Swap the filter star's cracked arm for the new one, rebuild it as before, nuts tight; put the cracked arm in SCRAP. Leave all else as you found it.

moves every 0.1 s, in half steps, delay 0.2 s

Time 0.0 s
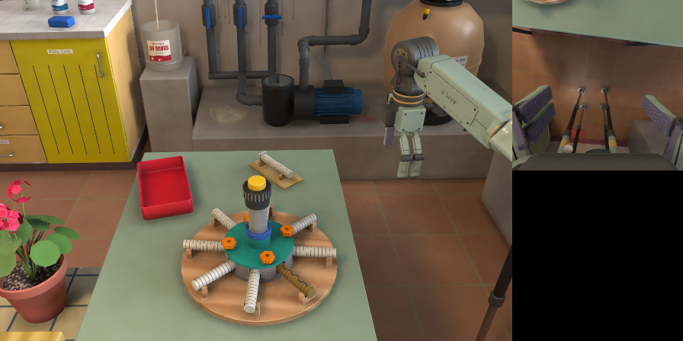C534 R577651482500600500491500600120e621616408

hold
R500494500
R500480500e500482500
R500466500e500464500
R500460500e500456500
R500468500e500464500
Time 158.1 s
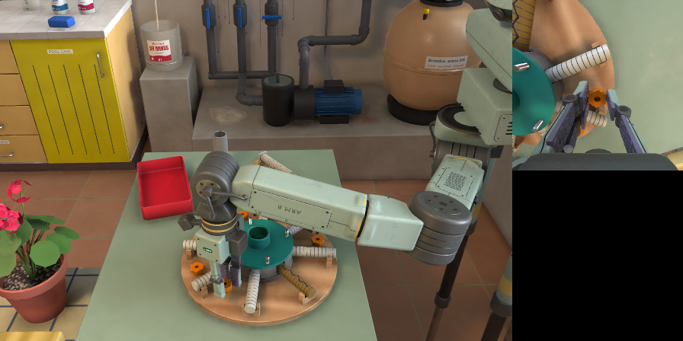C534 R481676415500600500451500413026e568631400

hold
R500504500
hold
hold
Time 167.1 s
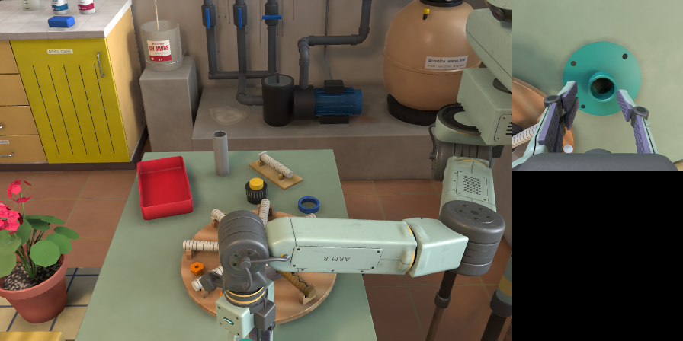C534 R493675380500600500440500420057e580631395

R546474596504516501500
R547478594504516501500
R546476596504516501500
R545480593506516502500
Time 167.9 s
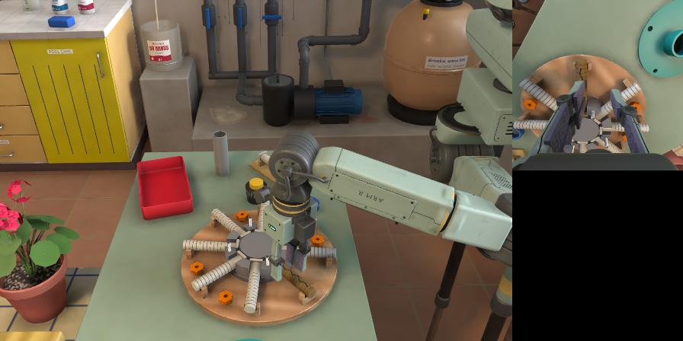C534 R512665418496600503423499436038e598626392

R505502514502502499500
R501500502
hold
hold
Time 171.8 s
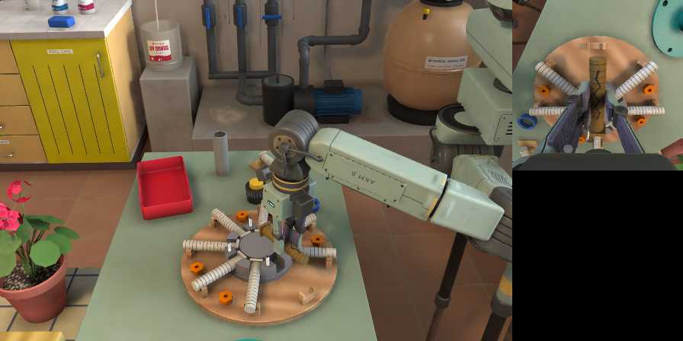C534 R509661429496600505421500439020e593623393

R430504582499506504500
R427504584499506504500
R428504582499506504500
R431504578499506504500
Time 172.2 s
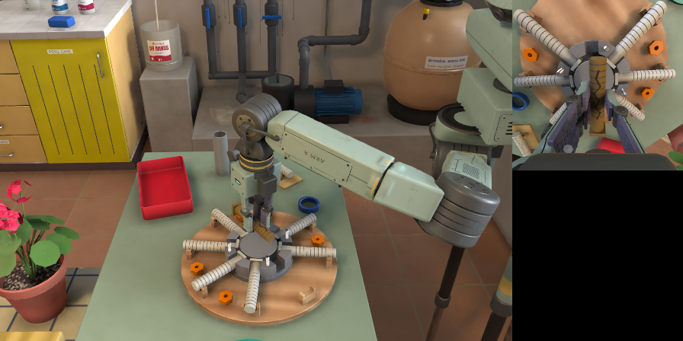C534 R494661447495600504418498443020e574620401

R430504580499506504500
R430504580499506504500
R428504582499506504500
R428506580499506504500
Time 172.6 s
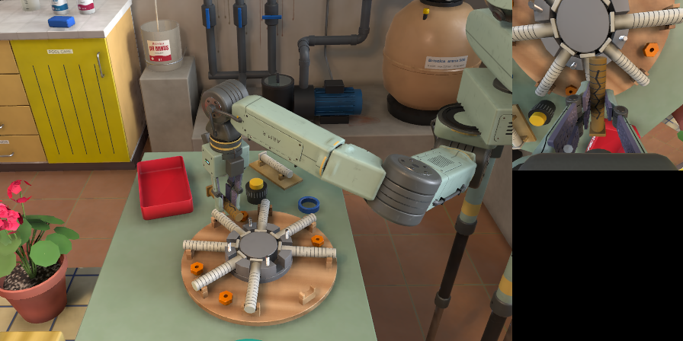C534 R478662465494600503415497447020e555619413

R426506581499506504500
R426504581499506504500
R431504578499506504500
R431504578499506504500
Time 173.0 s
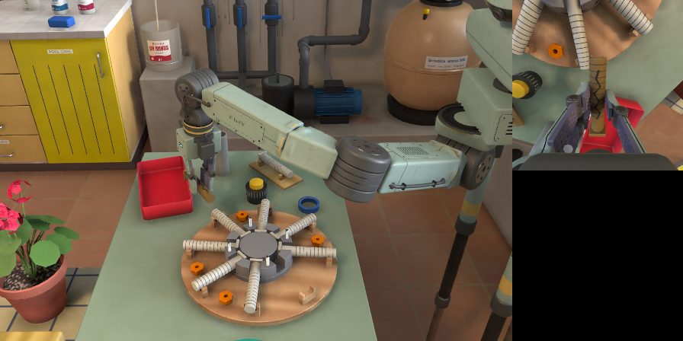C534 R462663483493600503413495451020e540620430

R426506581499506504500
R429506578499506504500
R435504569498506506500
R450502553
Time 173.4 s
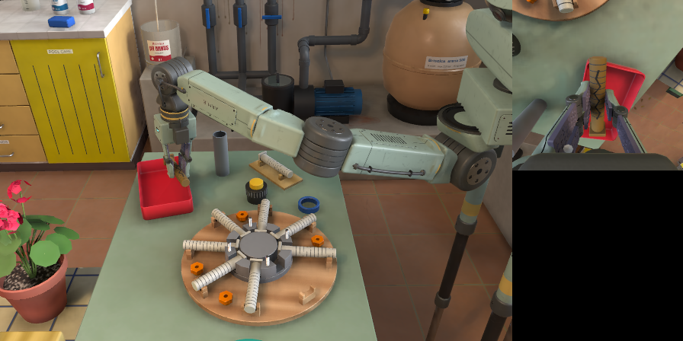C534 R447664500492600503411494455020e528622454

R468502533499502504500
R484502514499502502500
hold
hold
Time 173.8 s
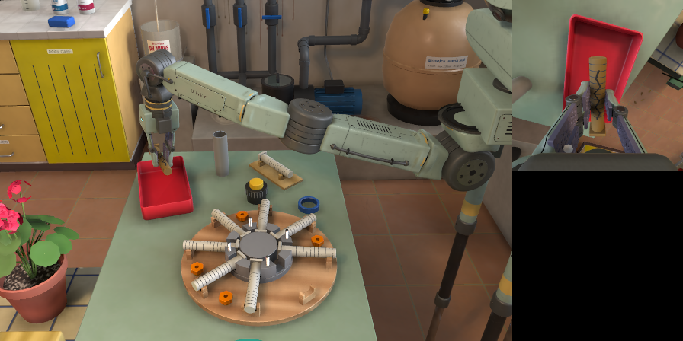C534 R436665513490599502410492458020e524624477

hold
R500520500
R502544501
R501564498
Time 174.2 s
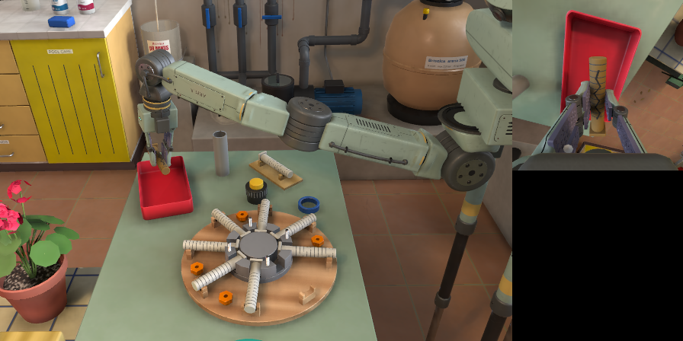C534 R436665513490599502410492458020e524625479

R501568498
R500564500
R500550500
R500534500
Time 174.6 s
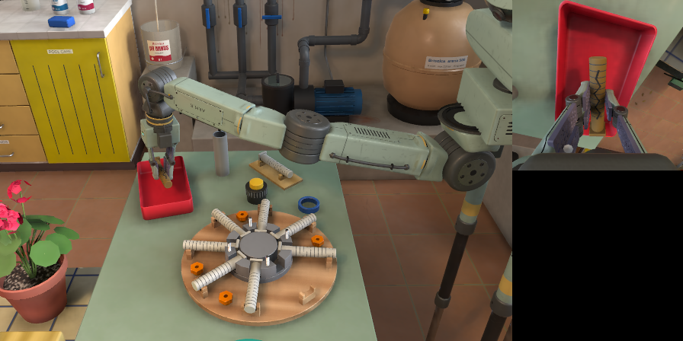C534 R436677513490599502410492458020e523630473

R500522500
R500512500
R500504500
hold
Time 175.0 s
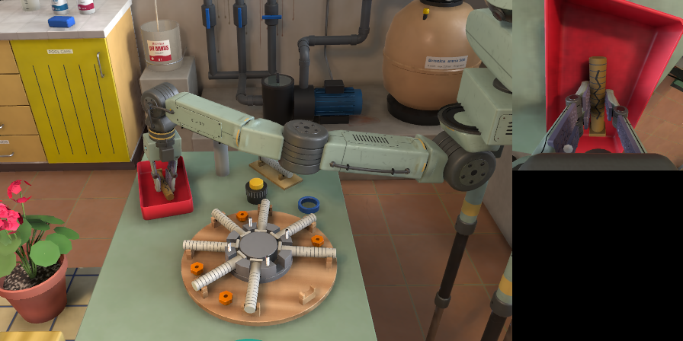C534 R436685513490599502410492458020e522634470

hold
R500500500500500500514
hold
hold
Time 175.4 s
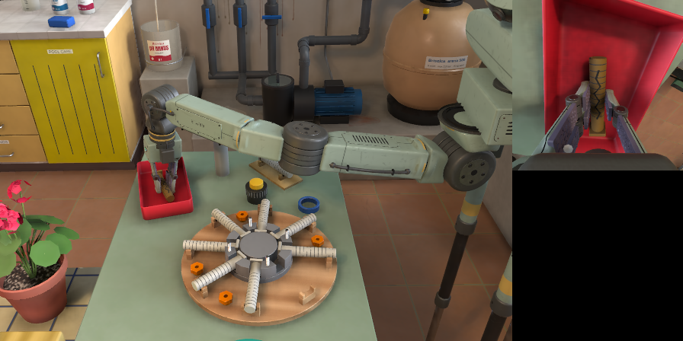C534 R436686513490599502410492458020e522634470

hold
hold
hold
R500488500
R500472500
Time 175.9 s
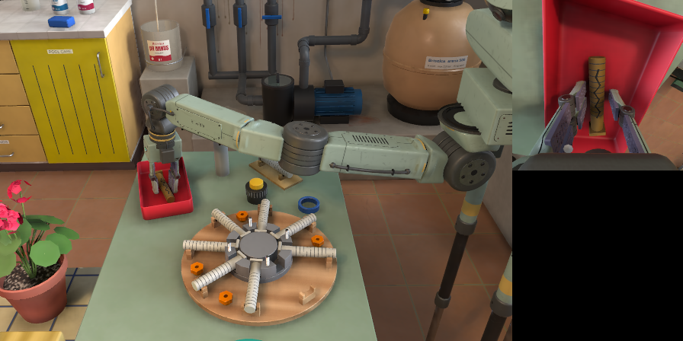C534 R436686513490599502410492458034e522634470

R500454500
R500444500
R508438502500500500511
R524438504499498498500
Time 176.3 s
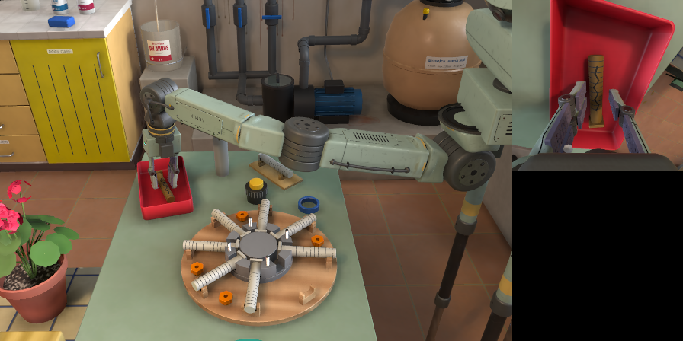C534 R436680513490599502410492458034e522631471

R545440510499496498500
R568444517501494498500
R584448519501492496500
R588452520500492494500
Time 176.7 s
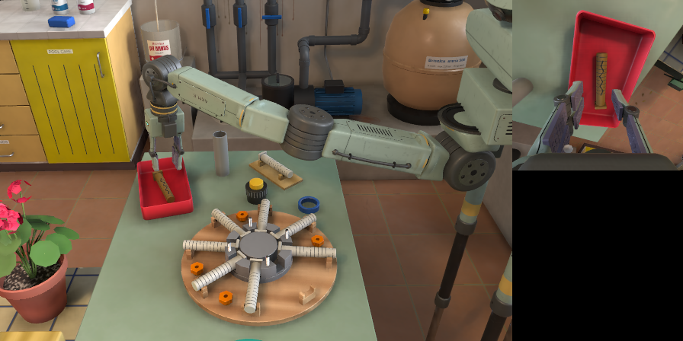C534 R441667514490600502410492457045e524624470

R593458524500492494500
R595470524502492494500
R599480523502492494500
R597492523500492494500
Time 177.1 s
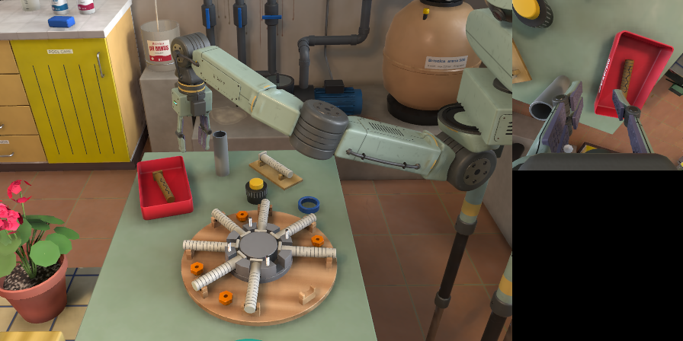C534 R460656519492600501413494452045e529616458

R599504523500492494500
R597516523500492494500
R596532522500492494500
R587548522500492494500
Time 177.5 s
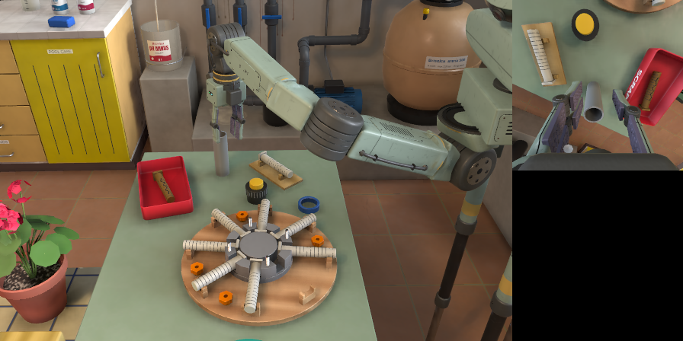C534 R481654524495600501416496447045e533612450

R582556520502492494500
R576556519501494496500
R562546515501494496500e492526492
R544534512e485540496
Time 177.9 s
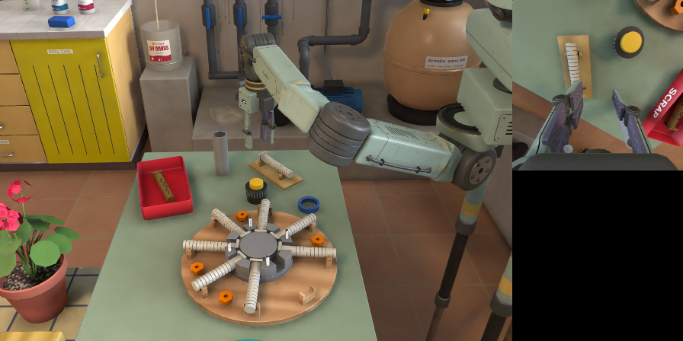C534 R501663528498600500419498442045e535612445

R525520507501498496500e485536500
Re491520502
R502500501
R499500502500500500500
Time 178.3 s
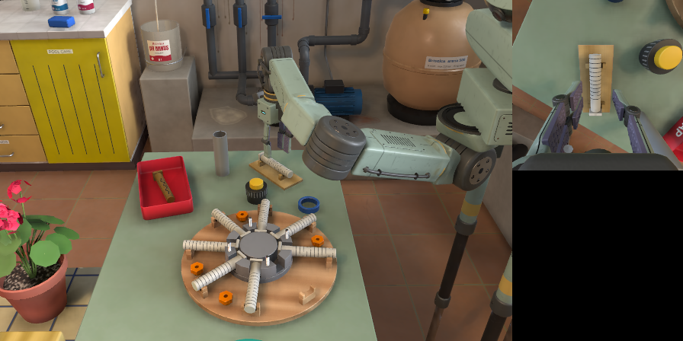C534 R511671531500600500421500439045e533618443

hold
R500510500
R501524502
R501540502
